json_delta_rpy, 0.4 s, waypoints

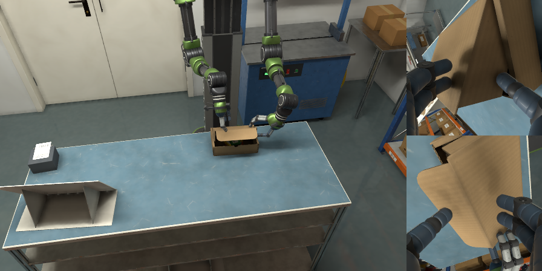R 572 -55 992, -4 26 -97, -96 24 11, 52, tips 0 -35 146, 12 34 147, -12 34 147. L 555 102 923, -22 -77 -60, 36 51 -78, 52, tips 0 35 145, 12 -34 146, -12 -34 146. Base. Camera 1755 -231 2055, -72 4 -69, 8 100 -3

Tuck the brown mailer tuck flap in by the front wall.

{"right": {"position": {"x": 13.6, "y": 47.1, "z": -36.0}, "rotation": {"roll": -0.2, "pitch": 7.6, "yaw": -0.1}, "grip": 0.40, "thumb": {"thumb_x": 0.0, "thumb_y": 0.1, "thumb_z": 0.0}, "index": {"index_x": 0.0, "index_y": -0.1, "index_z": 0.3}, "middle": {"middle_x": 0.0, "middle_y": -0.3, "middle_z": 0.0}}, "left": {"position": {"x": -7.7, "y": 4.6, "z": 10.0}, "thumb": {"thumb_x": 0.0, "thumb_y": -0.7, "thumb_z": 0.8}, "index": {"index_x": 0.0, "index_y": -0.3, "index_z": 0.0}, "middle": {"middle_x": 0.0, "middle_y": -0.4, "middle_z": 0.4}}, "base": {"forward": 0.3, "left": 0.1, "turn_left": 0.0}}
